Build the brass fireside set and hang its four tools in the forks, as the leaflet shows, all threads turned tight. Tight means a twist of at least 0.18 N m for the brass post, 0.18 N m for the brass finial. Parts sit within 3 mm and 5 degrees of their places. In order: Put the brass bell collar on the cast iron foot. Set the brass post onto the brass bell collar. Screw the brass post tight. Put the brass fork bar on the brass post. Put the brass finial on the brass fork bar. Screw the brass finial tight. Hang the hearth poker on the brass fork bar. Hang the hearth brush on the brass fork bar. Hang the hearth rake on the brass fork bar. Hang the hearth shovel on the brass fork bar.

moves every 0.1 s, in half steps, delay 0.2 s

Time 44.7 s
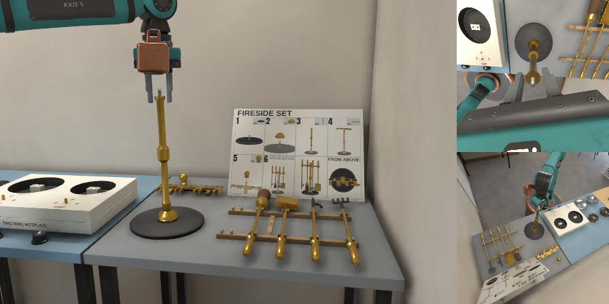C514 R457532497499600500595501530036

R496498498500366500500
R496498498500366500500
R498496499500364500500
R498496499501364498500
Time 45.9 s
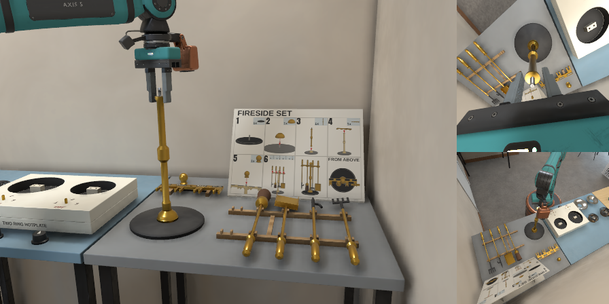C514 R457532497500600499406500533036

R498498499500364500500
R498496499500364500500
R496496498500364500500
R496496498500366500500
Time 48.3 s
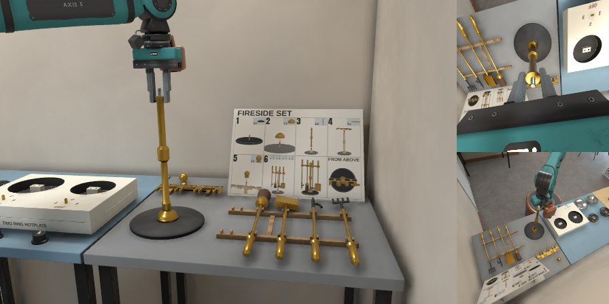C514 R457532497499600500407500537026

R498496499499636497500
R496496498499636497500
R496496498499636497500
R496496498500636500500
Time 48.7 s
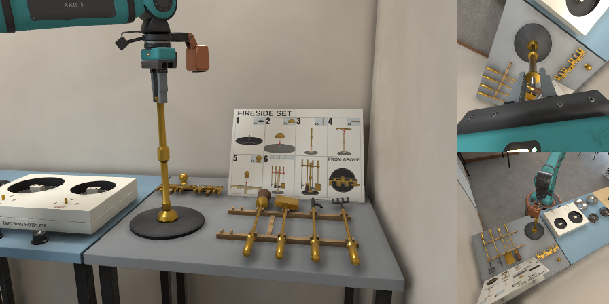C514 R457532497500600500465500594026

R496496498500636500500
R496496498500634500500
R498496499498634499500
R498496499499636502500
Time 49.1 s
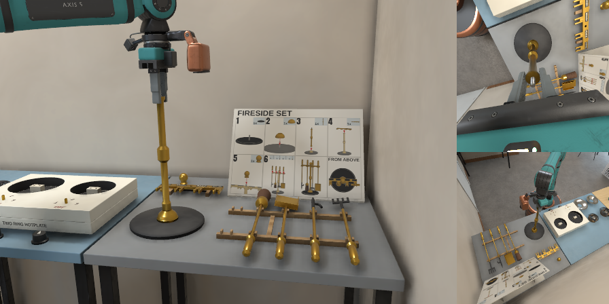C514 R457532497500600500546500589026

R496496498499636502500
R496496498500636500500
R496496498500636500500
R496496498499636502500
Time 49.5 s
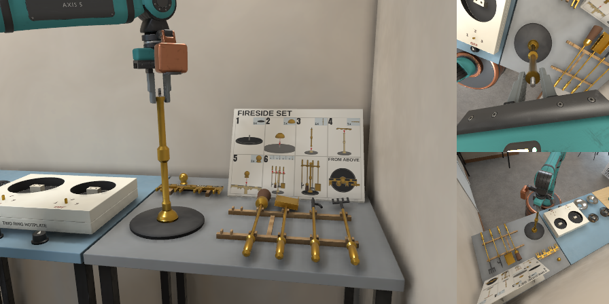C514 R457532497500600501597500526026

R496496498499636502500
R496496498499628502500
R496496498500588500500
R496496498500544500500
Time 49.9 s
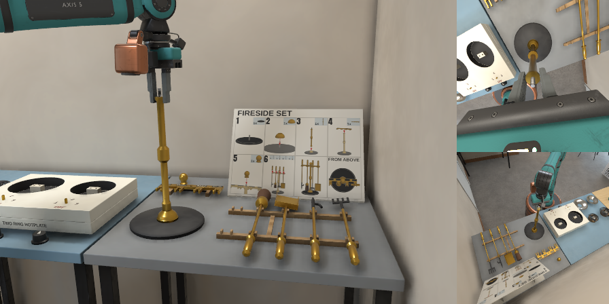C514 R457532497500600500584500447026

hold
hold
hold
R496496498500454500510
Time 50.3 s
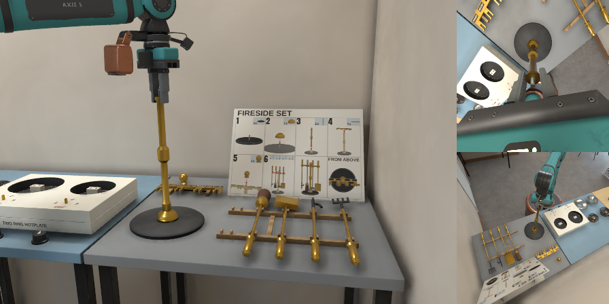C514 R457532497500600500573500431026

R496496498500408500500
R498496499500374500500
R498496499500366500500
R498498499500364500500
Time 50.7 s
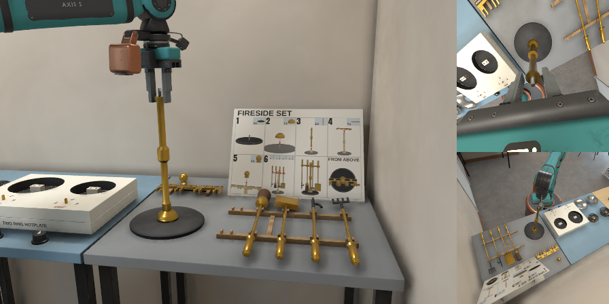C514 R457532497500600500595500468036

R496496498500364500500
R496498498500364500500
R496498498500364500500
R498498499501366498500
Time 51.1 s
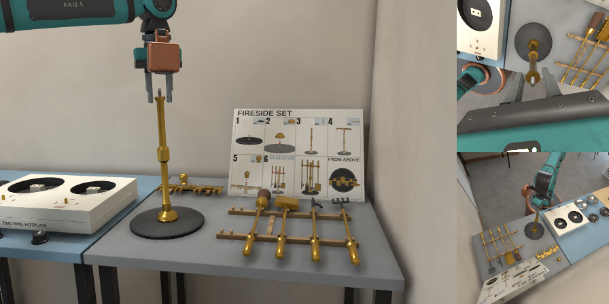C514 R457532497499600500587501549036

R498496499503366499500
R496496498502366501500
R496496498500364500500
R496498498501364498500
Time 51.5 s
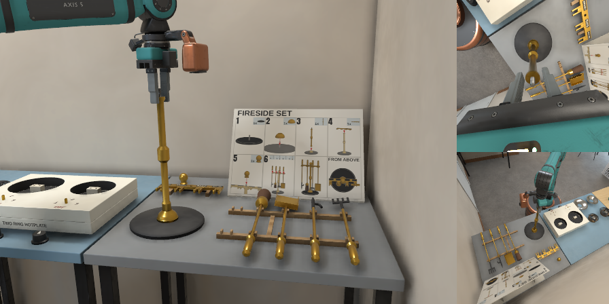C514 R457532497499600500523500597036

R498496499501364498500
R496496498500364500500
R498496499500364500500
R498498499502364501500
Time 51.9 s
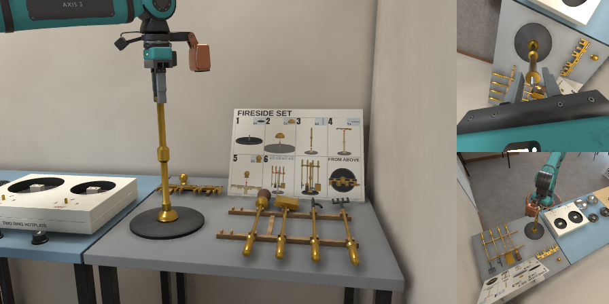C514 R457531497500600499443501582036

R498498499502366501500
R496498498500366500500
R496496498500364500500
R496496498500364500500
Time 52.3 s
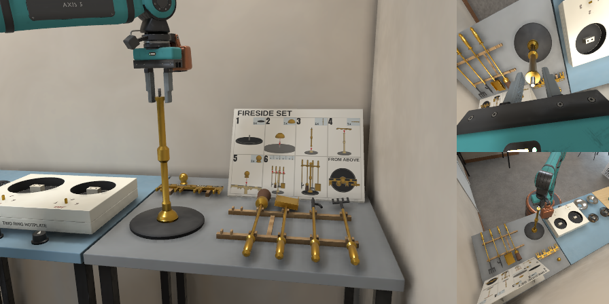C514 R457532497500600500401500514036

R498496499500364500500
R498498499500366500500
R498498499500364500500
R496498498499364502500
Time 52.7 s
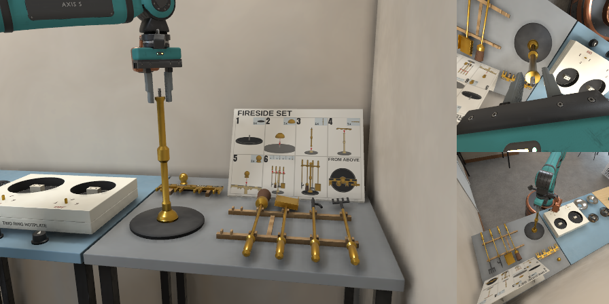C514 R457532497501600500423501436036

R496496498499364502500
R498496499500366500500
R498496499500372500500
R496498498500410500500
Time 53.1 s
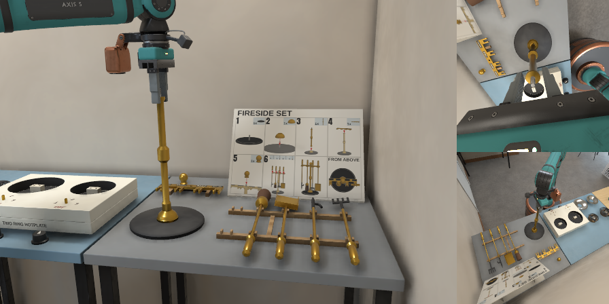C514 R457532497500600500496500400036

R496498498500462500485
R496498498500534500500
R498496499500590500500
R498496499500624500500
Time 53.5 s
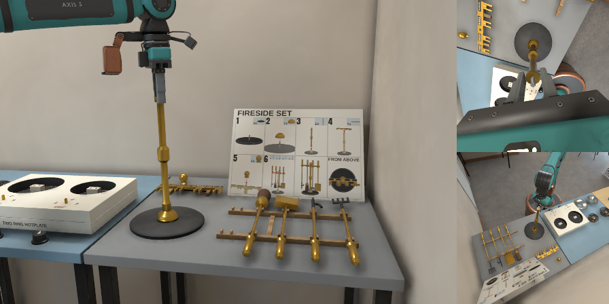C514 R457532497500600500528500404026

R498496499500634500500
R498496499500636500500
R498496499500636500500
R496496498500636500500
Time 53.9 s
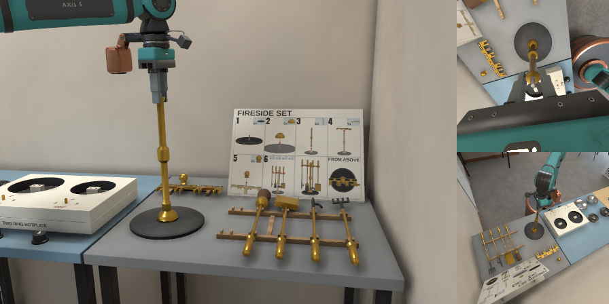C514 R457532497500600500452500412026

R496496498500634500500
R496496498500634500500
R496496498500636500500
R496496498498636499500
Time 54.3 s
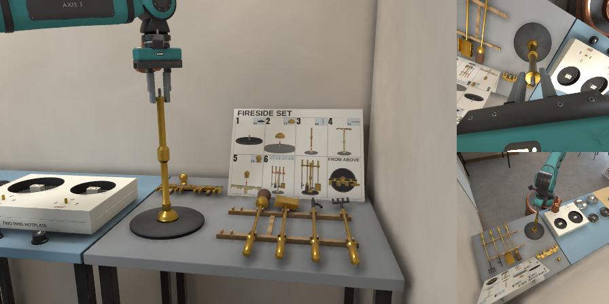C514 R457532497500600500403500476026

R496496498498636499500
R496496498498636499500
R496496498501636498500
R496496498499636497500
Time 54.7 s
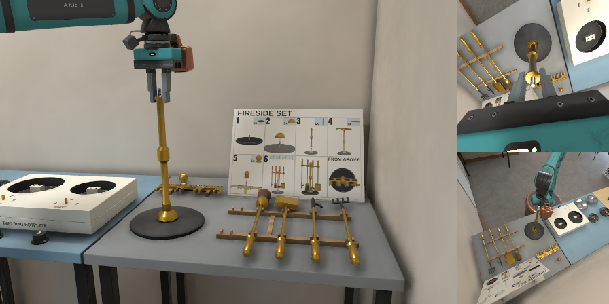C514 R457532497499600499417500556026

R496496498498636499500
R496496498498634499500
R496496498500634500500
R496496498500636500500
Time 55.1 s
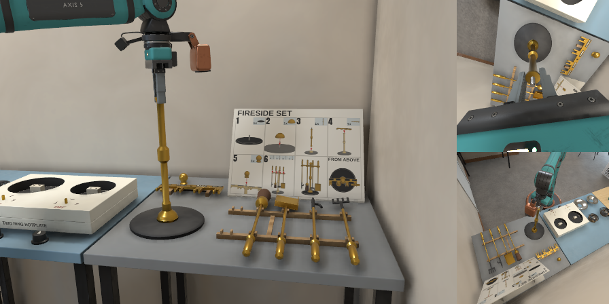C514 R457532497499600500485500599026

R496496498500636500500
R496496498500636500500
R496496498500636500500
R496494498499636502500
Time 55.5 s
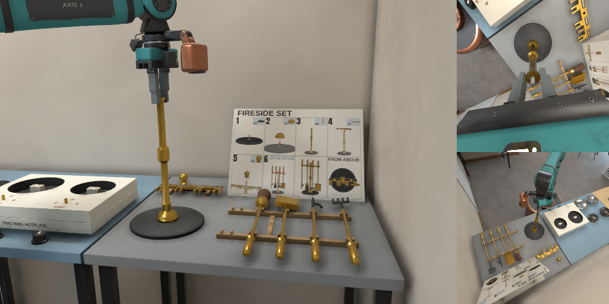C514 R457532497500600501563500577026

R496494498499636502500
R496494498499634502500
R496494498500634500500
R498494499500636500500
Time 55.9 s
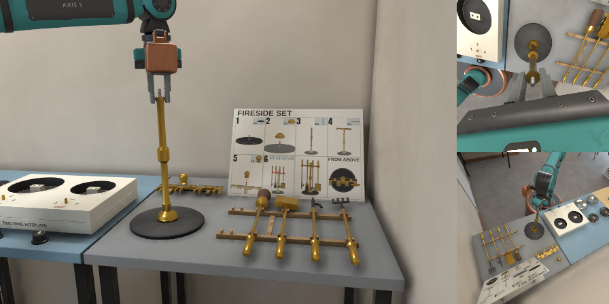C514 R457532497500600501600500505026

R498494499500628500500
R498494499500590500500
hold
R496494498500514500500
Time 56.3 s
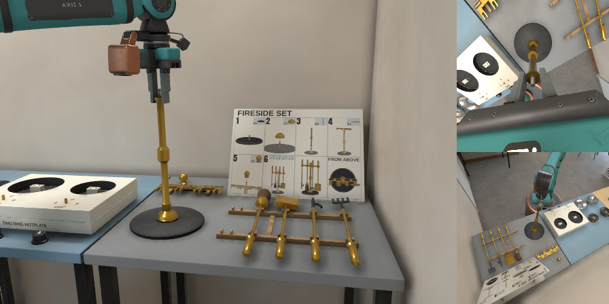C514 R457532497500600500576500436026

hold
hold
R496494498500456500510
R496494498500410500500
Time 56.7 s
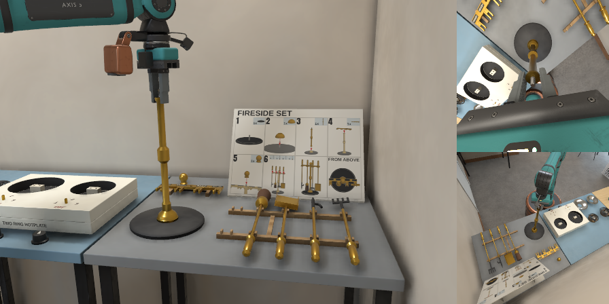C514 R457532497500600500572500431026

R498496499500378500500
R498500499500372500500
R498498499500370500500
R496496498500370500500
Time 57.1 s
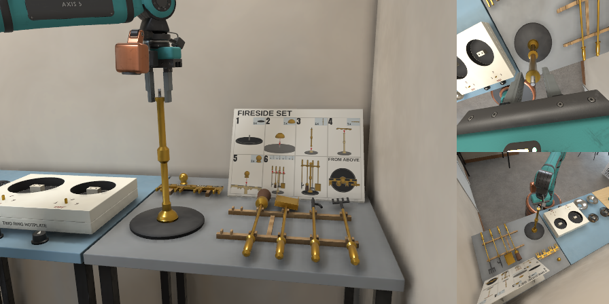C514 R457532497500600500599500486036

R496496498500370500500
R496498498500370500500
R498498499501370498500
R498498499501370498500
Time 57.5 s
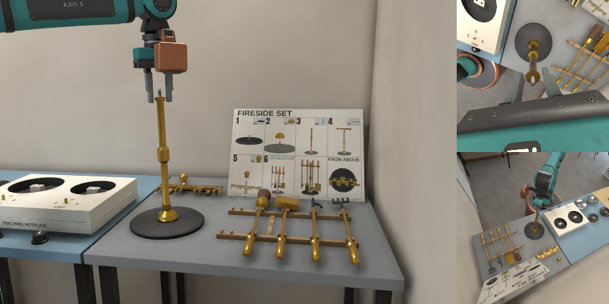C514 R457532497499600500579501561036

R496496498501370498500
R496496498500370500500
R496496498500370500500
R498498499500370500500
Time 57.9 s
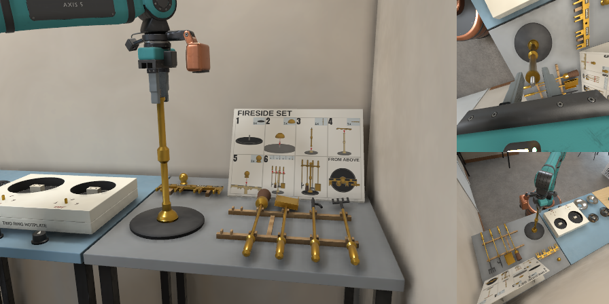C514 R457531497500600500511501599036

R498498499502370501500
R496496498502370501500
R496496498502370501500
R496496498501370498500
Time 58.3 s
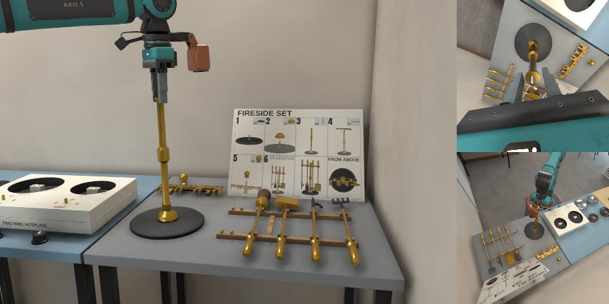C514 R457532497500600499437500577036

R498498499501370498500
R498498499500370500500
R498498499500370500500
R498498499500370500500
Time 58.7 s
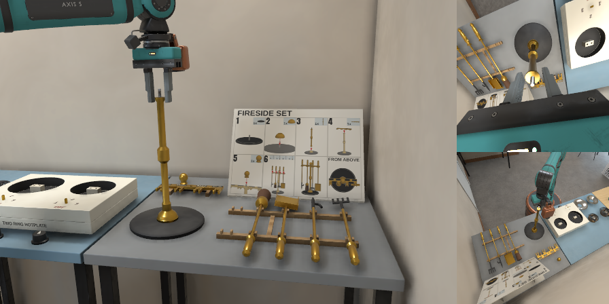C514 R457532497501600500400501508036

R496496498500370500500
R496496498499370502500
R498496499499370502500
R498498499500378500500
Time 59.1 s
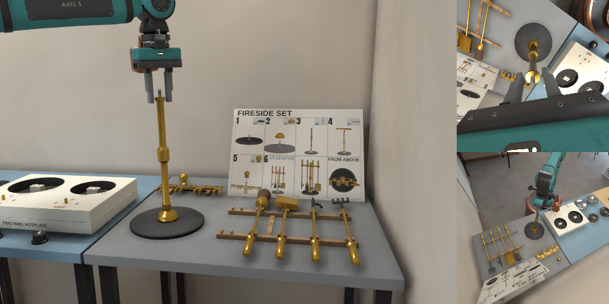C514 R457531497501600500425501434036

R498498499500414500500
R496496498500464500464
R496496498500532500500
R496498498500588500500
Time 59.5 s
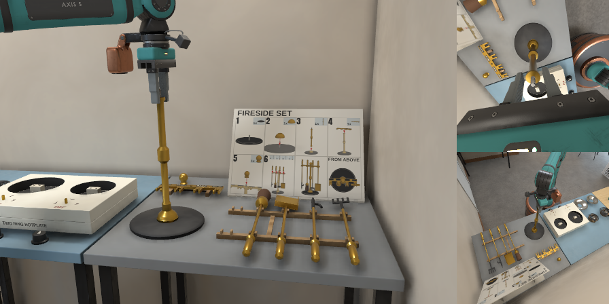C514 R457532497501600500471500404027

R498498499500622500500
R498498499500632500500
R496498498500634500500
R496498498500634500500
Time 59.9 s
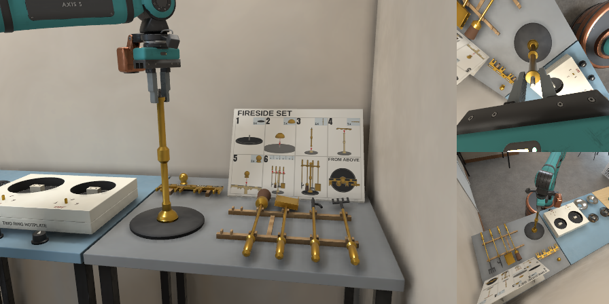C514 R457532497500600500421500438026

R496498498500634500500
R496496498500634500500
R496496498500634500500
R496496498500632500500
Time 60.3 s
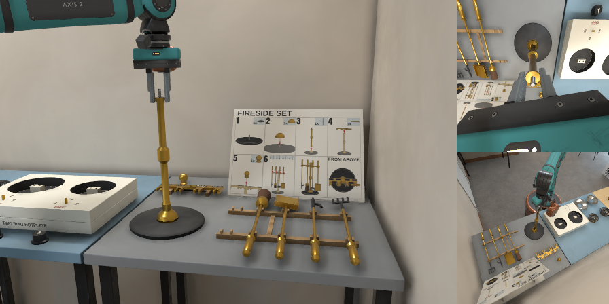C514 R457532497500600500401500516026

R496496498500632500500
R496496498500632500500
R496496498500634500500
R496496498500634500500
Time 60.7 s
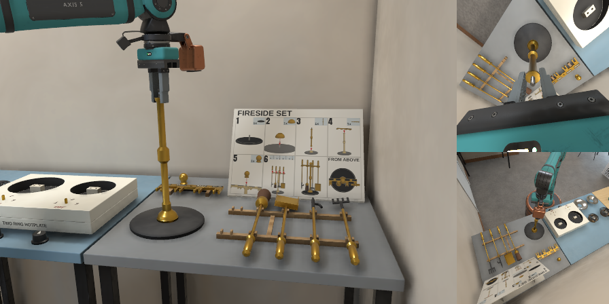C514 R457532497500600500444500583026

R496496498498634499500
R496496498498628499500
R496496498498600499500
R496496498500568500500
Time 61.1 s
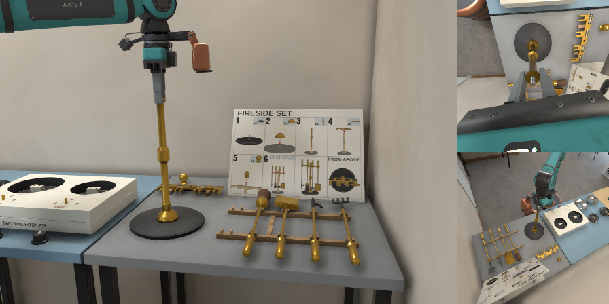C514 R457532497500600500522500598026

R496496498499544502500
R496496498499534502500
R496496498500532500500
R496496498500534500500
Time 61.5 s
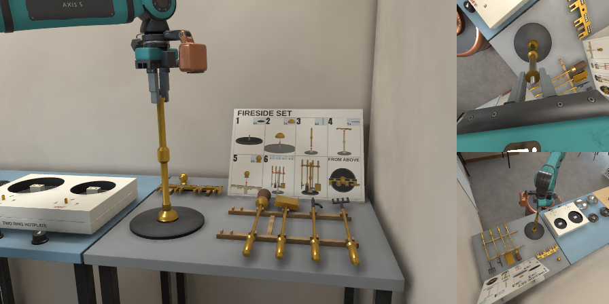C514 R457532497500600500554500584026

R496496498500536500500
R496496498500500500500
hold
hold
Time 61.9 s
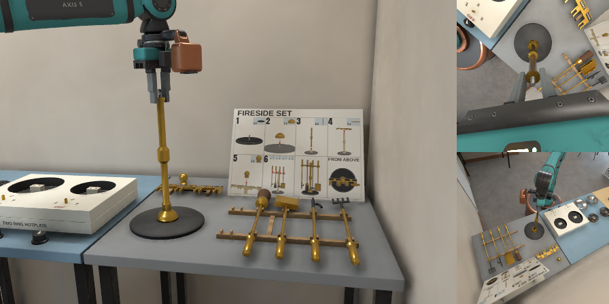C514 R457532497500600500567500574026

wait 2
R496498498500500500500
R496498498500508500500
R496498498500516500500
R496498498500524500500
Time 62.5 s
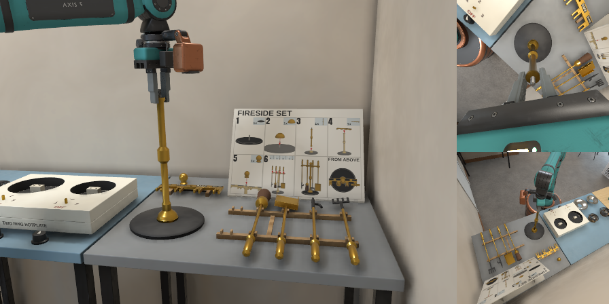C514 R457532497500600500563500578026

R498498499500526500500
R498496499500520500500
hold
hold
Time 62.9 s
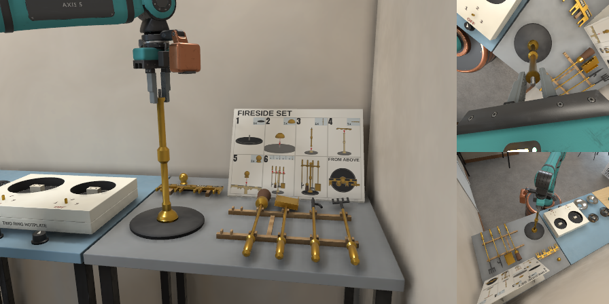C514 R457532497500600500572500569026

R496496498
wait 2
R496496498500508500500
R496496498500514500500
R496496498500514500500
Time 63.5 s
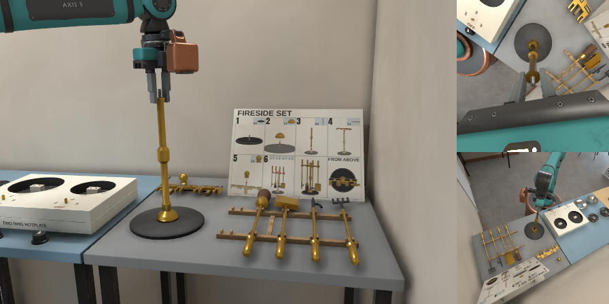C514 R457532497500600500575500567026

hold
hold
hold
R497496496500502500519
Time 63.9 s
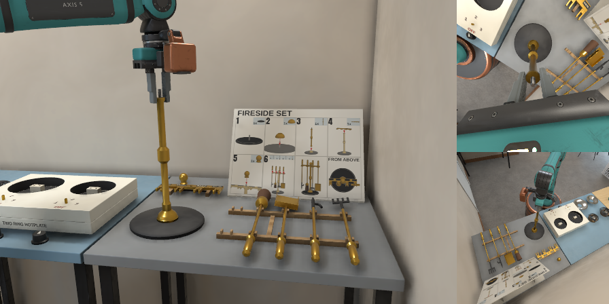C514 R457532497500600501578500562026

hold
R498498499
hold
hold
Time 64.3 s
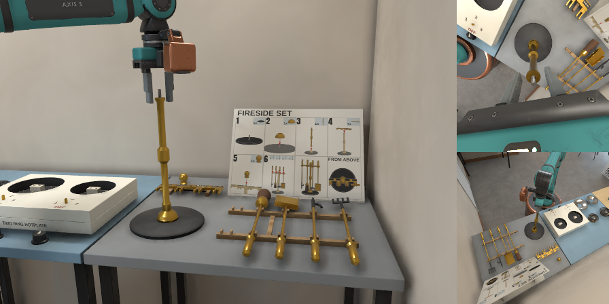C514 R457532497500600501579500562045

hold
hold
R496488498
R497482496501500498508
R500478491504504497500
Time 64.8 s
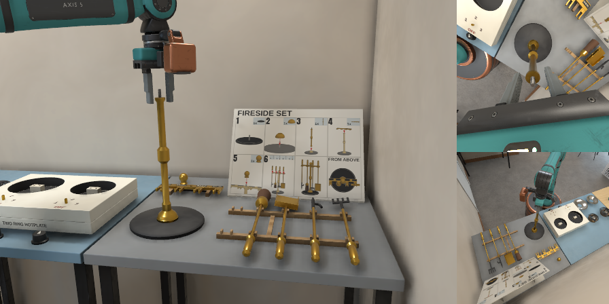C514 R457531497499600500579500562045

R502480483509512496505
R507490472520522493500
R508504461530532491500
R506528451544544490500
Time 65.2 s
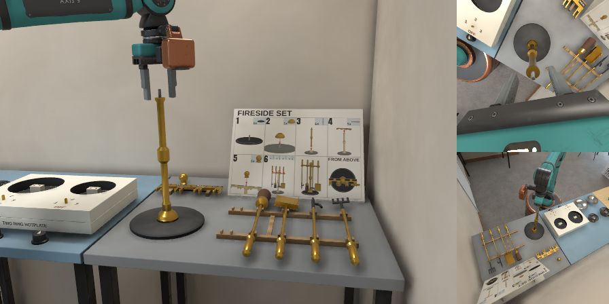C514 R458529495502600505582495557058

R498550449555554491500
R485570453563562494500
R472582459568564496500
R465588476573564499500
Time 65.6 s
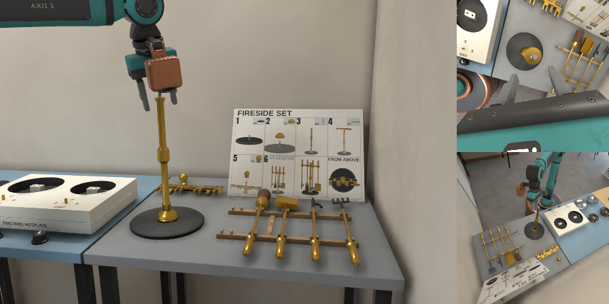C514 R459537487512594533594478526058

R463588493577560506500
R471582511575556509500
R485576524571550512500
R502564538560540510500
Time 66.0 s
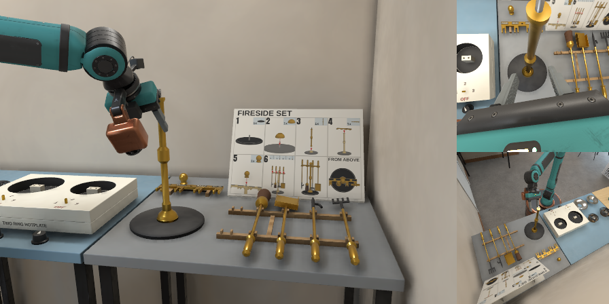C514 R453552485529571564596480479058

R516554545550530509500
R522542551533518507500
R523534549520512504500
R521526541511506501500
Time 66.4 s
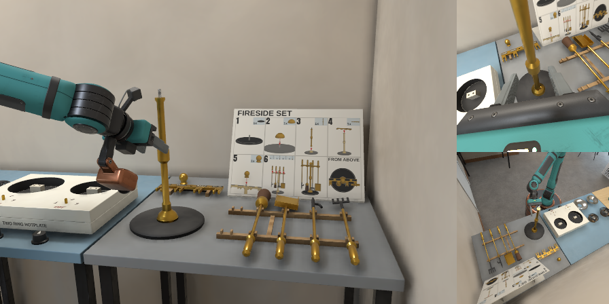C514 R455563493540550577590496456058

R516518534
R510512524
R505506516
hold
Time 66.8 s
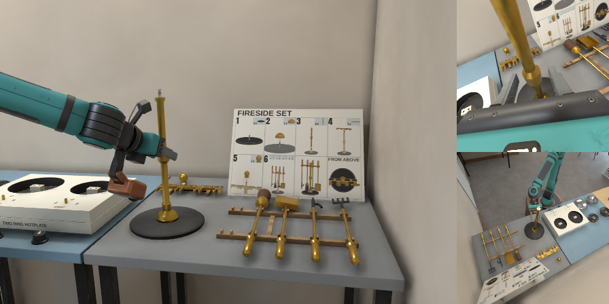C514 R458567499541547578589499454058

hold
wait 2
R498498499500500500484
hold
hold
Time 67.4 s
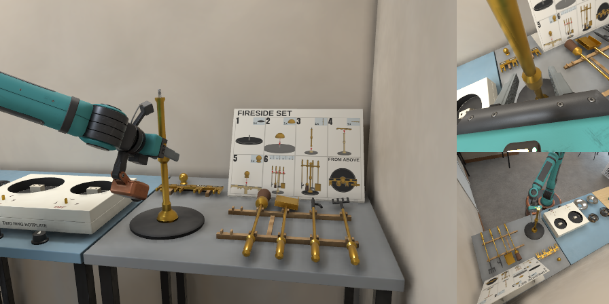C514 R459567500541547578589499454058

R498496499
R498496499500500500460
R498496499500500500460
R498496499500500500490
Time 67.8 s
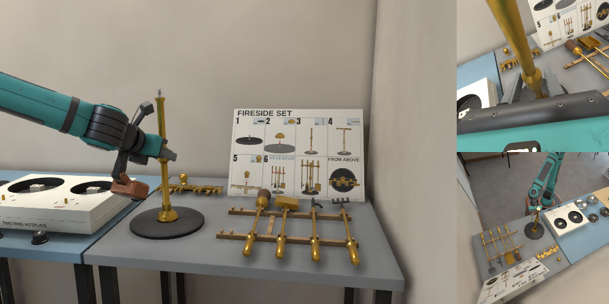C514 R459568500541547578589499454033

R498496499500498500490
R498496499500502500490
R498496499501508498500
R499496497501512498500
R499496497499516497500
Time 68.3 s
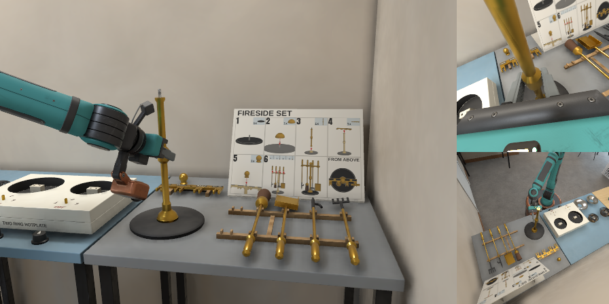C514 R459568500541547578588500453032

R497496496498514499500
hold
hold
hold
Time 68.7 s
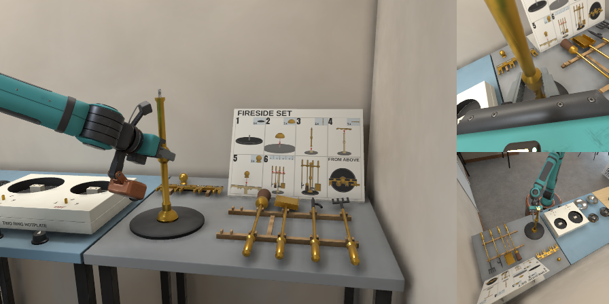C514 R459568500547548574584500446032

R496496498501504498500
R498496499501506498500
R499496497501508498500
R499496497499510497500
hold
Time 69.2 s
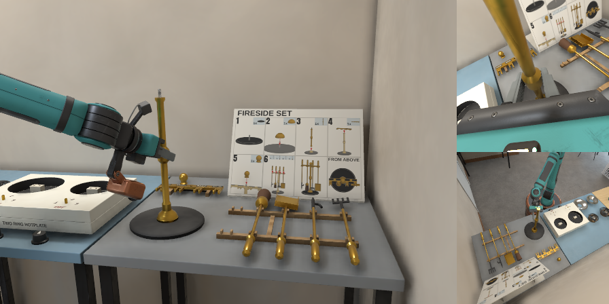C514 R459568500549547573583500445032

hold
hold
R498496499501502498521
hold
